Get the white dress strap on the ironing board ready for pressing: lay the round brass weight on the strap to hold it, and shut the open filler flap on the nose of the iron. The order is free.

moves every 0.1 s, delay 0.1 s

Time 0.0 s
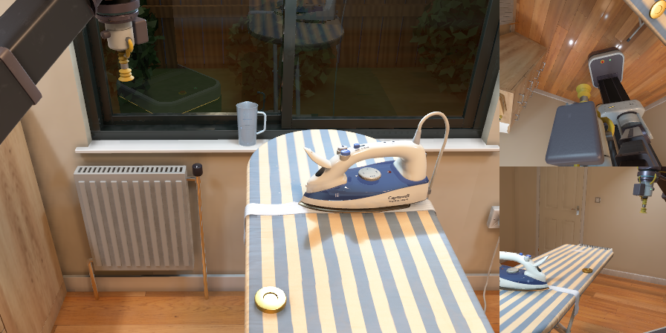C532 R453580447500600500570500429040e443542427

hold
R505501501500501500500
R512504503501503499500
R524507506501506498500
R535511508501507498500
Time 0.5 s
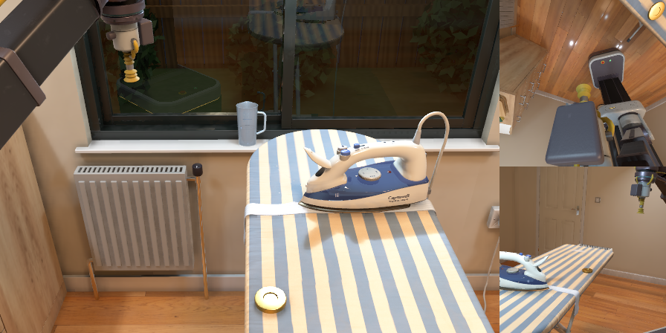C532 R455581448500600500569500428040e444543427

R544513511501508498500
R550515512501509498500
R553516513501510497500
R553516513501510497500
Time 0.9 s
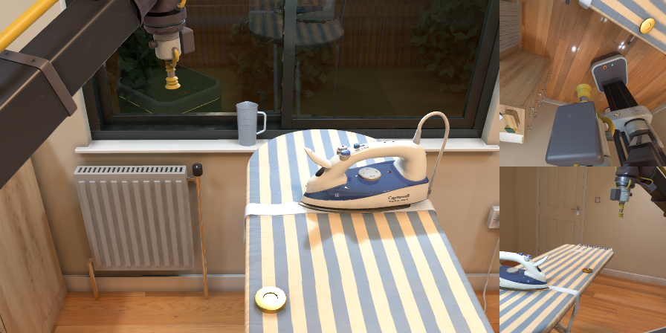C532 R470586452503600502561499421040e457547431

R553516512502510497500
R552516512502511497500
R553516512502511497500
R553516513501511497500
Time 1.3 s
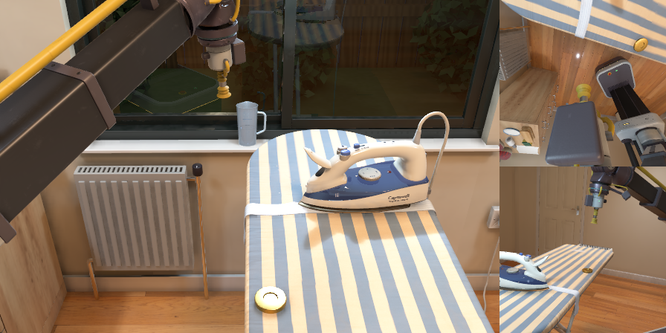C532 R494593457508600503548499412040e474552436

R552516513501511497500
R552518513501511497500
R551521513502510497500
R550523512502509497500
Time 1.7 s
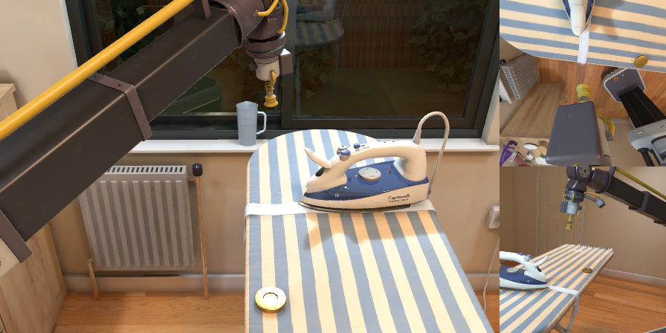C532 R512599462511599503536499407040e492557442

R545528510501509497500
R538532509501508497500
R526532506501508498500
R514527503501507498500
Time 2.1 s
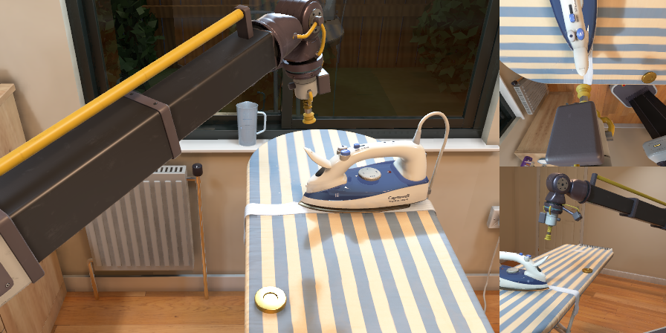C532 R530610467515599503524499403040e507567446

R506519501
hold
hold
hold
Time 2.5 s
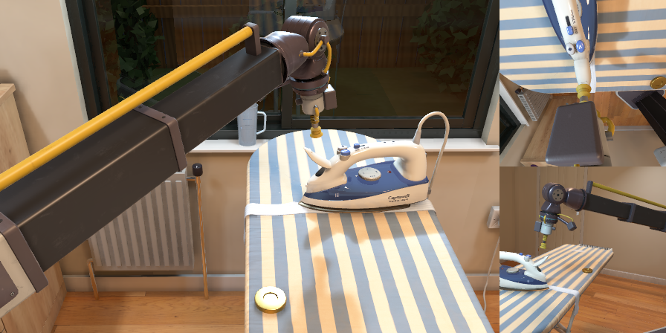C532 R534618467517598503518500402040e509574447

R498508500501501495500
R496517500502501490500
R494526501503500485500
R494529501503500482500
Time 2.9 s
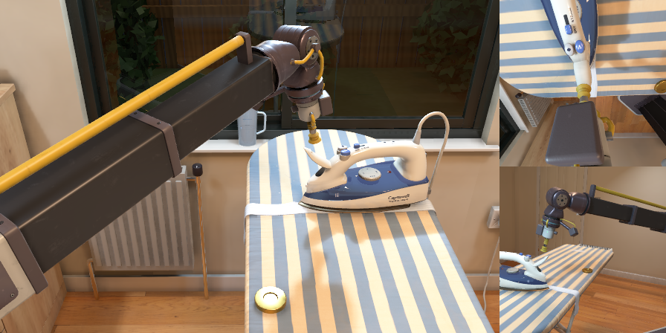C532 R533622467525597504517500401040e506577447

R495533500503500480500
R497533500503500479500
R501532501503500480500
R504528501503501482500
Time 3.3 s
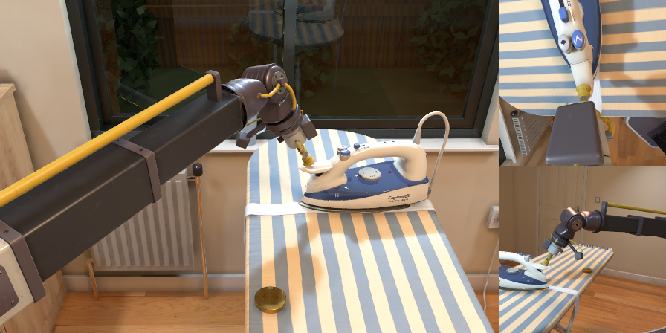C532 R531634468550586508517500401040e493592444

R506524502503501487500
R505519501502500492500
R505513501
R504510500500500499500
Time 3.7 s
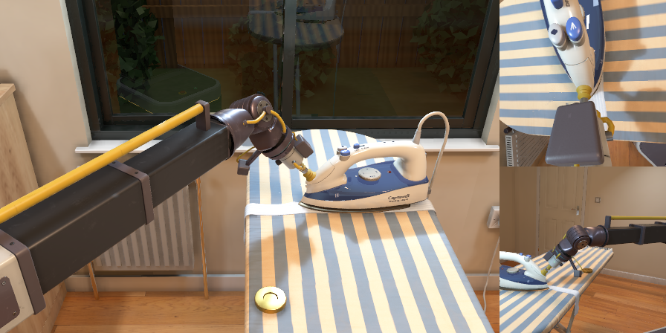C532 R533643468563577511516500401040e488605443

R503506500
hold
hold
hold
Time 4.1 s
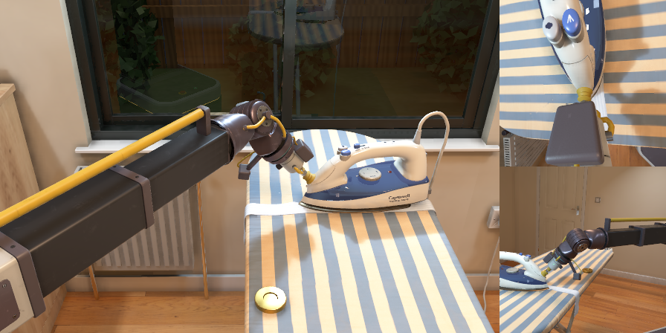C532 R533645468564576511516500401040e488608443

R497496499500500501500
R491489496499500503500
R484484486499500506500
R479482474499500509500
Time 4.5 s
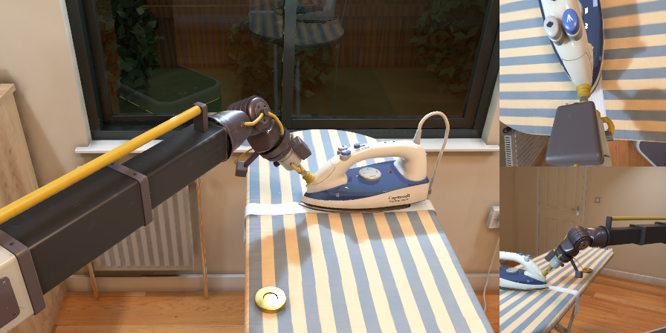C532 R531642467562578510516500401040e487606442

R479487460498500512500
R481494452498500514500
R484500448497500515500
R485500447497500516500
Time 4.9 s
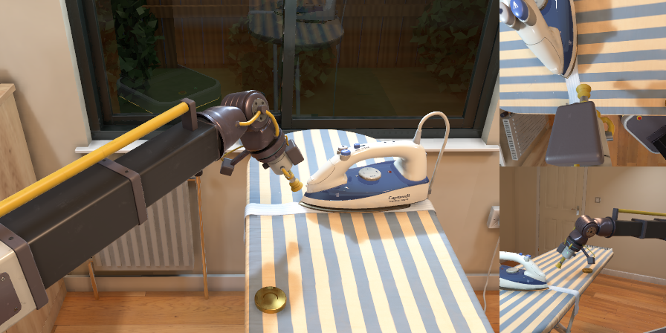C532 R524638451549587508516500401040e485598430

R485500447497500517500
R486501447498500517500
R485501446497500517500
R485501446497500516500
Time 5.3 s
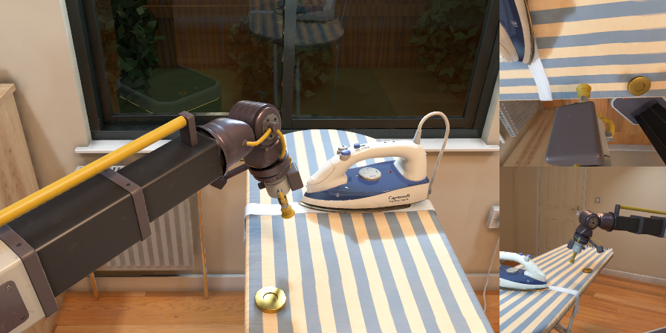C532 R519638433531595505516500401040e487594412

R485503447497500515500
R486507448498500514500
R488514454498500513500
R489520461498500511500
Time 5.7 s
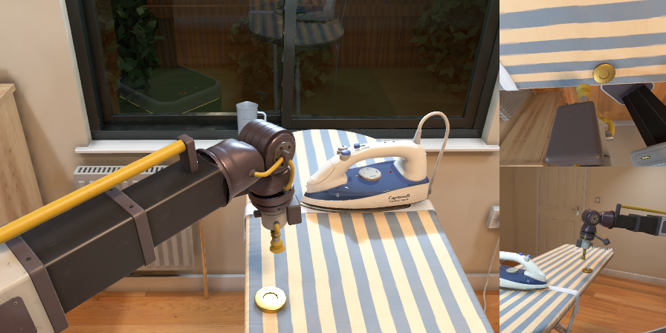C532 R512640410508600502517500401040e489594395

R493522476
R496520487499500503500
R499512496
hold
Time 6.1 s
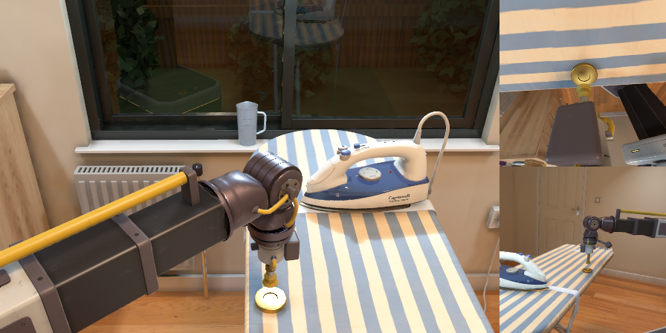C532 R510648401500600500517500401040e490600385

R500501500
hold
hold
R501506500500500500460
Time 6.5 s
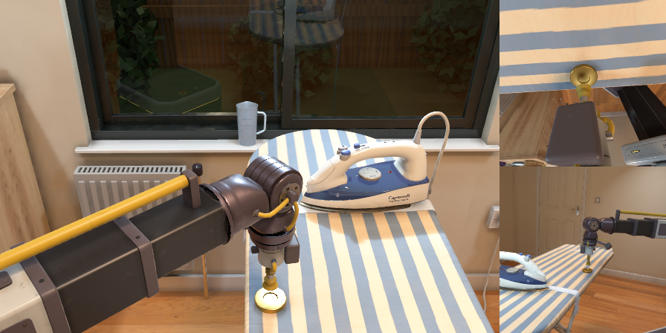C532 R510649401500600500517500401040e490601385

R501512500
R501516500
R500515499
R500512499
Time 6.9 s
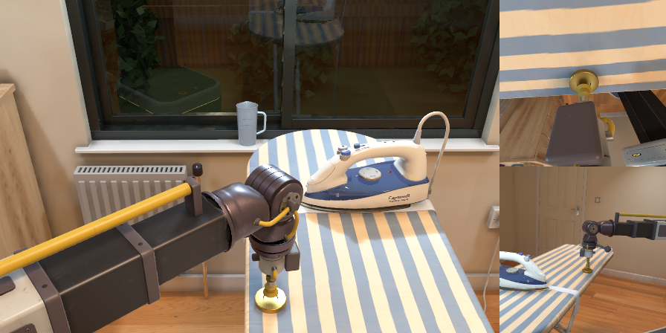C532 R510653401500600500517500401000e491605385

R501509500
R501504500
hold
hold
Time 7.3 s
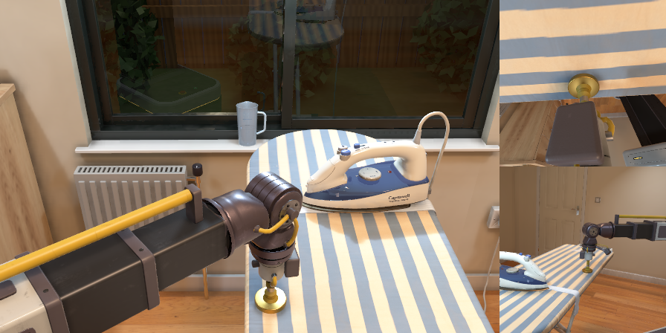C532 R510656401500600500517500401000e491607385

R501495501
R501486503
R501475510
R501471520
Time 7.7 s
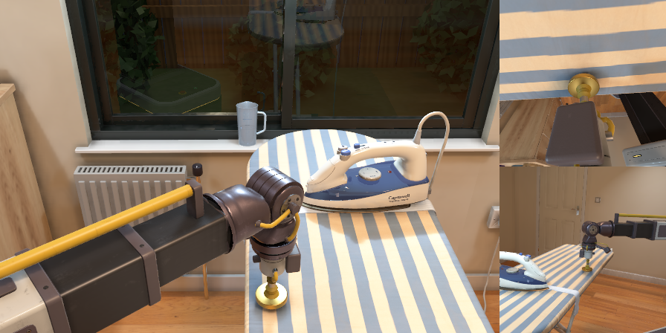C532 R510653401500600500517500401000e491605385

R503478537
R504487549
R505495557
R504498558
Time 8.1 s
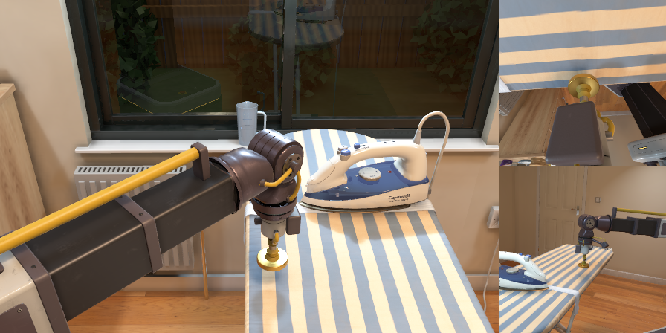C532 R511645416500600500517500401000e493598397

R504499558
R504499559
R505499558
R504499558
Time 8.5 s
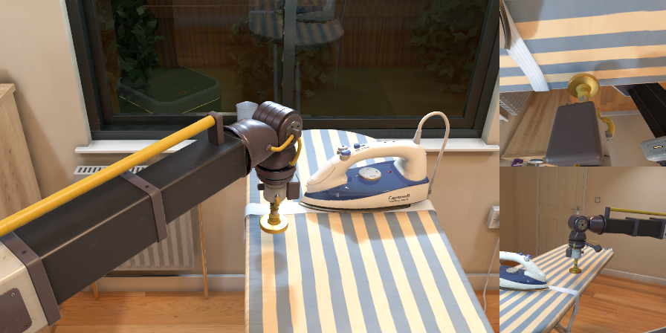C532 R513645439500600500517500401000e496598418

R504503554
R504509549
R503519533
R501525518
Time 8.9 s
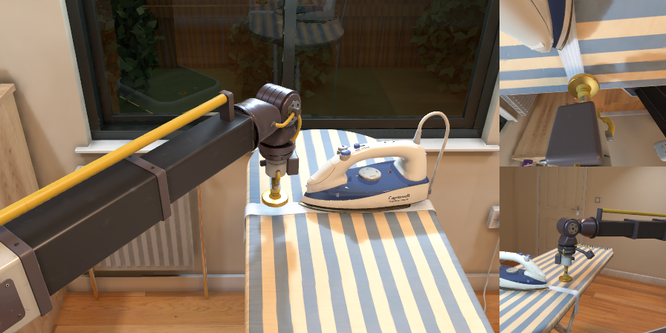C532 R514647460500600500517500401000e498599439

R500523505
R500516501
R500509500
hold
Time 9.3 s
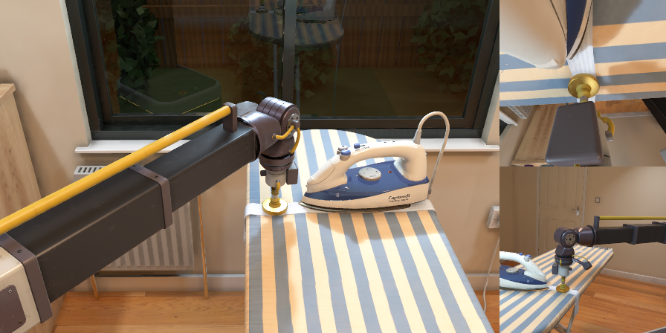C532 R514655463500600500517500401000e499606443

hold
hold
R500502500500500500530
hold
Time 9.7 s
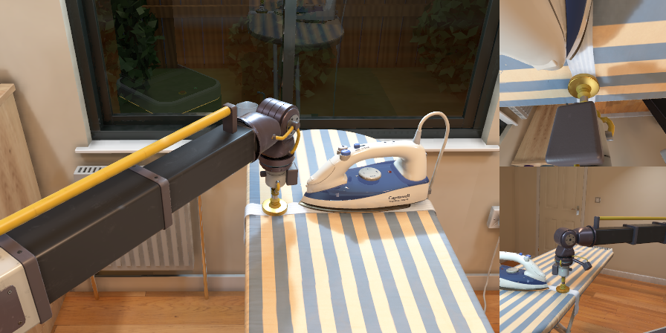C532 R514655463500600500517500401000e499607443

hold
hold
hold
hold
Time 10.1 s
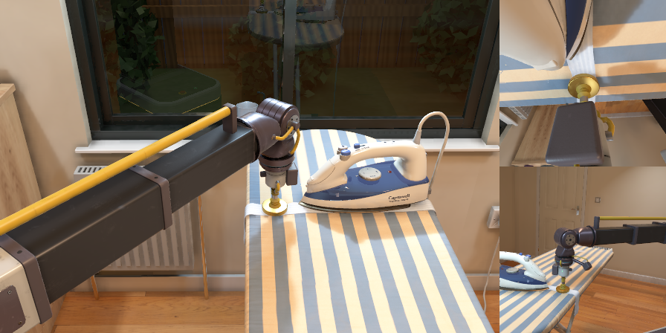C532 R514655463500600500517500401000e499607443

hold
hold
hold
hold
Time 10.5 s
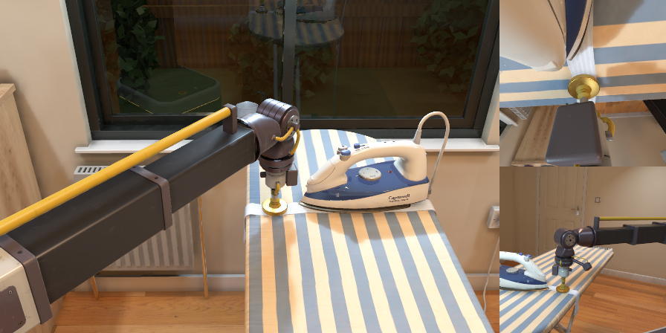C532 R514656463500600500517500401040e499607443

R500498500
R500494500
R500486500
R499477499
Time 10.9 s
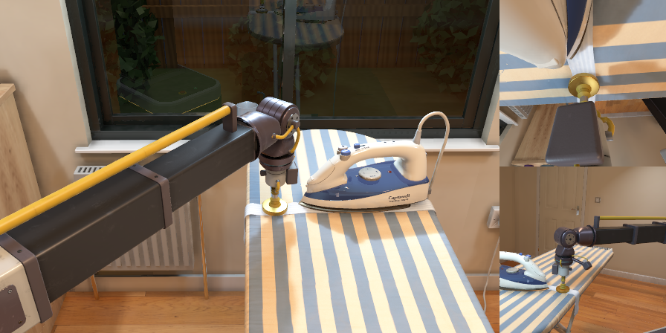C532 R514654463500600500517500401040e499606443

R497468499
R495460499
R492454499
R488451498
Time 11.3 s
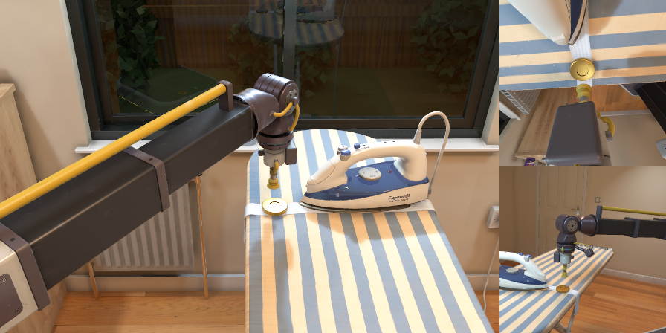C532 R513641462500600500517500401040e498596443

R486454498
R486459498
R488467498
R491476498
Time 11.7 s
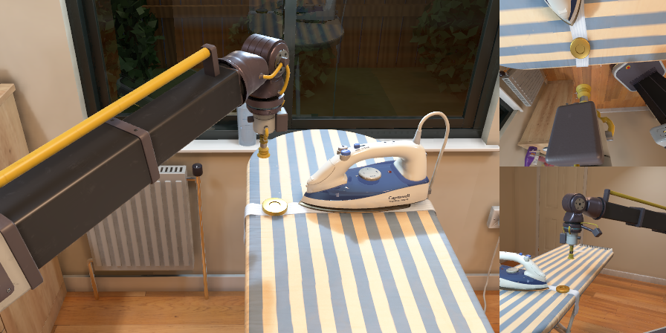C532 R508624462500600500517500401040e493580442

R494485499
R498493500
hold
hold
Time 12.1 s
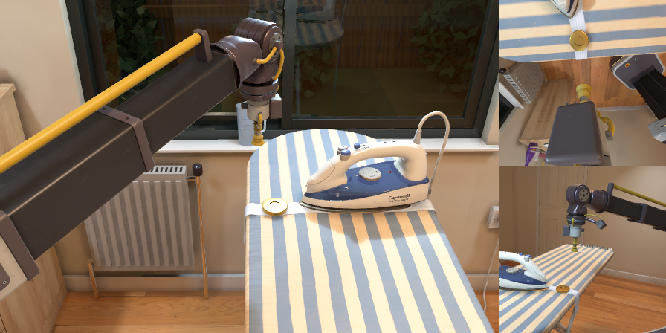C532 R506618461500600500517500401040e491574442

hold
hold
hold
hold
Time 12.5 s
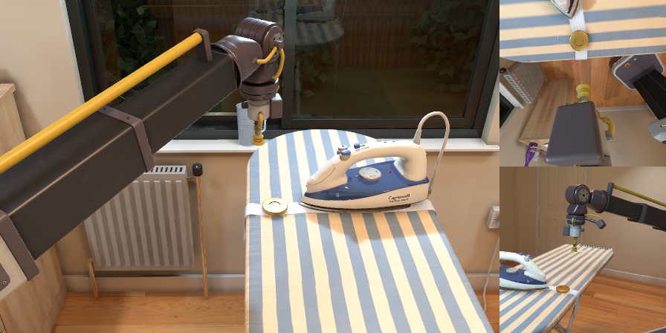C532 R506618461500600500517500401040e491574442

hold
hold
hold
hold
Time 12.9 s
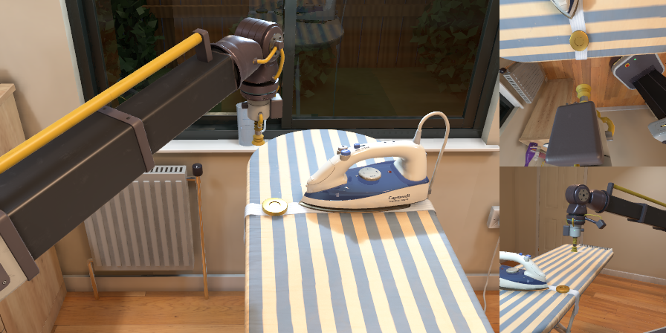C532 R506618461500600500517500401040e491574442

hold
hold
hold
hold
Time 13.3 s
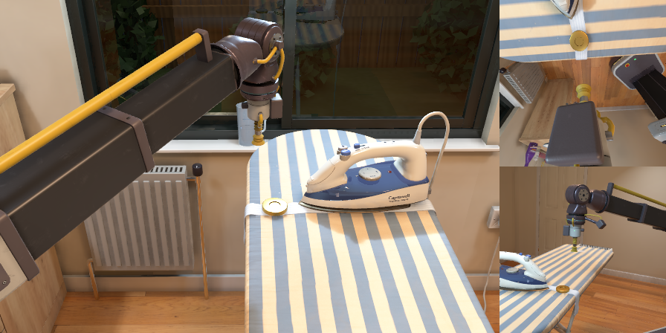C532 R506618461500600500517500401040e491574442

hold
